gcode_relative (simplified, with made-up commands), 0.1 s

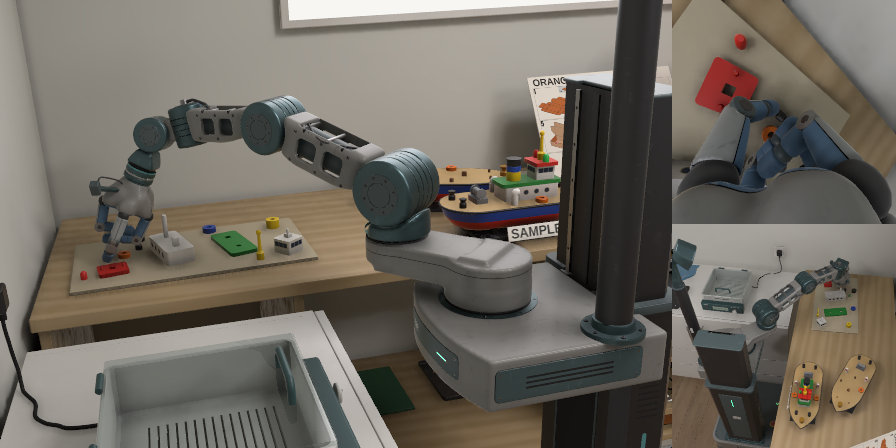R 663 -505 28, 45 -4 -89, -9 -100 0, 23, tips 0 -22 160, -23 0 97, 0 20 157, 15 0 130. Base. Camera 548 1013 557, -22 -92 -32, -97 25 -4

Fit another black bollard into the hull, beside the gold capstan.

G91 G1 X0.0 Y0.0 Z0.0 A0.0 B0.0 C0.0 S12.3
M100 (thumb) 0.0 3.2 -1.8
M100 (middle) 0.0 -1.7 0.0
